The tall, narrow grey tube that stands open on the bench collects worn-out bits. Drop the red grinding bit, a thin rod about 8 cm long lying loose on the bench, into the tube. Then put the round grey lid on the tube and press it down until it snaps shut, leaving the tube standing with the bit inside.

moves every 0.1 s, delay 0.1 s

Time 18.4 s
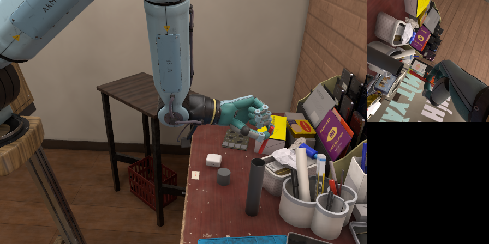C528 R550593408579524444558500581000t518536606i519555607m507545564r490541557l478541552e480487385

R497500499
R496502499
R495507499
R495511499
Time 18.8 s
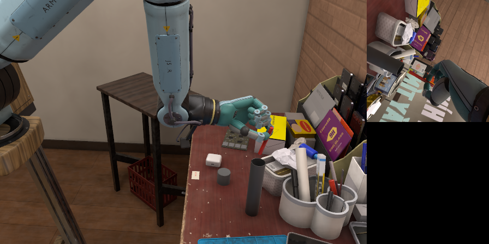C528 R549593408579524444558500581000t518536607i519555607m507545564r490542557l478541552e481488385

R495517499
R496520499
R497522499e516523498
R498522500e516524498
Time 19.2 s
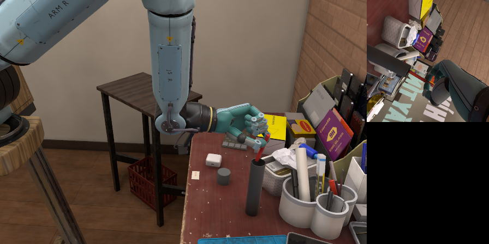C528 R548599407579524444558500581000t518536607i519555607m507545564r490542557l478541552e484492385

R498521500
R499518500
R499513500
R499508500
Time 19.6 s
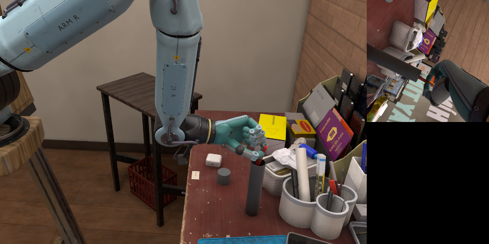C528 R547607407579524444558500581000t518536607i519555607m507545564r490542557l478541552e490501385

hold
hold
hold
Rt500504498i500497498
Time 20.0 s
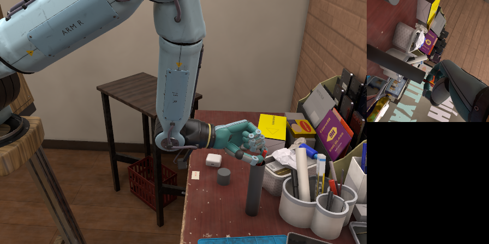C528 R547608407579524444558500581000t518536607i519555607m507545564r490542557l478541552e490502385

Rt500500502i499501503m500499504
Rt500488513i497518516m499499523r500500501l500500501
Rt499469518i499536519m498522551r500500502l501499502
Rt498460514i504545511m498553555r500498506l500499503
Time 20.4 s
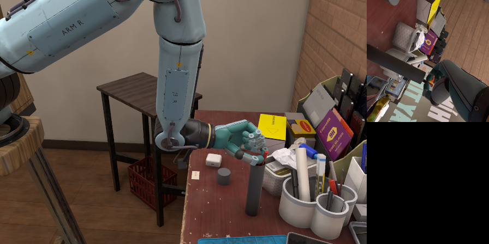C528 R547609407579524444558500581001t518534611i518559613m506542571r490542558l478541552e490502385

Rt499467505i506532501m499556536r500500505l501498506
Rt499482499i506513498m502538511r500499503l500499504
Rt499491498i503503500m502518500r500500502l500500503
Rt499494499i502501500m501511500r500500502l500500502
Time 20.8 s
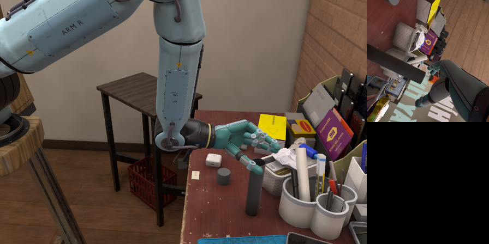C528 R547609407579524444558500581093t516492624i523603625m505598625r490541563l478539558e490502385

Ri501502500r500500502
Ri500502499r500500502
hold
Rt500501500i500499500m500498500
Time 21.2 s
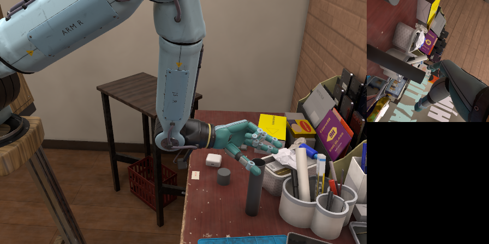C528 R547609407579524444558500581096t515488623i524603625m506606625r490541565l478539559e490502385

R498497501t500505501i500497500m500495500
R496494503500499501500t500508501i500494500m500492500
R491491506500498502500t500510501i500494499m500490500
R486491510501497504500t500511500m500489500
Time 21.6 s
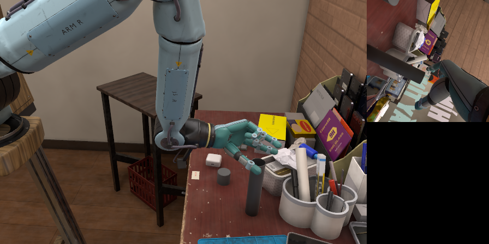C528 R547608408579525444558500582089t515494624i523596627m506600625r490541566l478539559e489500385

R481495514503494508500t499511500i501495499m500489500
R477500518504492511500t499511500i501493500m500489500
R476506521505490513500t500506500i500496500m500495500e490487492
R476512522505489515500t500505500i500496500m501495500
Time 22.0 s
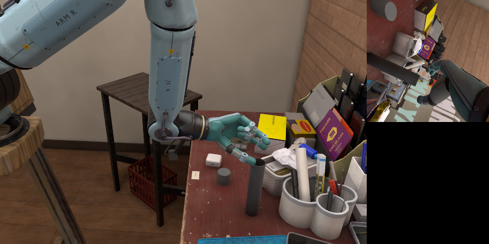C528 R542607412580532450553502585068t515505624i524590626m506588625r490541566l478539559e486495386

R479518523506488516500i500496500
R482521524506488516500t500501500i500501500m501500500
R487525524506488516500t500505500i500499500m500498500r500500499
R489527525506489516500t500501500m500499500r500499500
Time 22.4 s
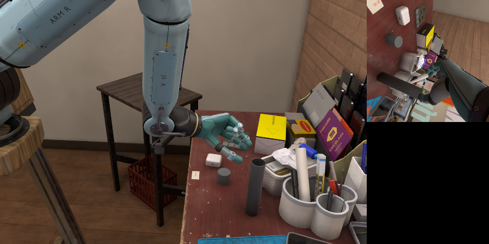C528 R534614422578552465538505592060t515510624i524586626m507584625r490541566l478539559e485494382

R491528525506489516500t500502500i500499500
R492529526506489515500t500498500i500498500r500500501
R494530525506488515500
R494531525505488515500e513525484
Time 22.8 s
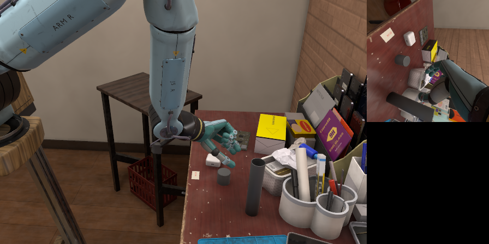C528 R531625432571567479525504597057t515511624i524585626m507583625r490540566l478539559e488499379

R495529523505489514500
R495526521504491513500
R496519516503493510500
R497513511502495507500
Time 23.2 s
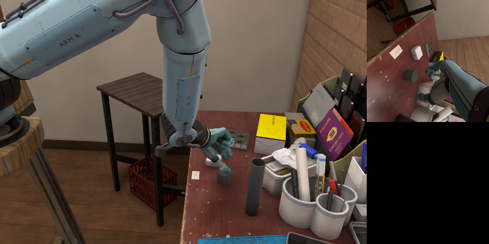C528 R529636440561579491512501599058t515511624i524584626m507583625r490540566l478539559e492508375

R498507506
hold
hold
hold
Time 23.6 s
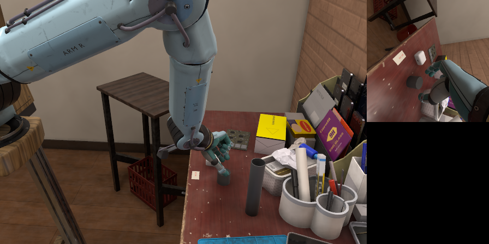C528 R528639442557582494509501600058t515511624i524584626m507583625r490540566l478539559e493510374

hold
hold
R499502500t500502500i500498500m500498500
R498506500t500504500i500499500r500500499
